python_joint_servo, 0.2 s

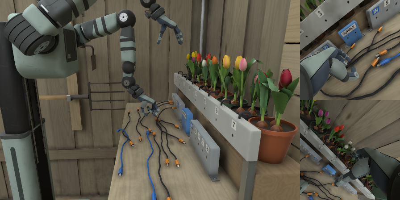R joints 132 -12 73 60 76 -13 -17, 549 81 1210, 0 0 -100, 100 0 0, 81, tips 13 -10 103, 18 89 104, 3 90 105, -11 90 102. L joints 113 -10 13 116 8 44 26, 460 72 857, 4 -28 -96, -99 -10 -1, 12, tips 14 -22 91, 14 -57 92, 6 -37 62, -8 -34 55. Torso joints 798. Base. Camera 405 -891 1198, 5 96 -26, 100 -6 -1
right.servo_j([2.295, -0.216, 1.272, 1.051, 1.333, -0.220, -0.290])
right.gripper.move(0.081)
right.move_thumb(0.013, -0.010, 0.103)
right.move_index(0.018, 0.089, 0.104)
right.move_middle(0.003, 0.090, 0.105)
right.move_ring(-0.011, 0.090, 0.102)
left.servo_j([1.966, -0.169, 0.226, 2.022, 0.140, 0.766, 0.447])
left.gripper.move(0.012)
left.move_thumb(0.014, -0.022, 0.091)
left.move_index(0.014, -0.057, 0.092)
left.move_middle(0.006, -0.037, 0.062)
left.move_ring(-0.008, -0.034, 0.055)
torso.move(0.798)
base.move(0.000, 0.000, 0.000)

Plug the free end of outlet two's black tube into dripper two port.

right.servo_j([2.294, -0.217, 1.272, 1.049, 1.332, -0.220, -0.290])
left.servo_j([1.875, -0.157, 0.374, 1.988, 0.431, 0.824, 0.719])
left.move_thumb(0.014, -0.021, 0.091)
left.move_middle(0.006, -0.037, 0.063)
left.move_ring(-0.008, -0.034, 0.054)
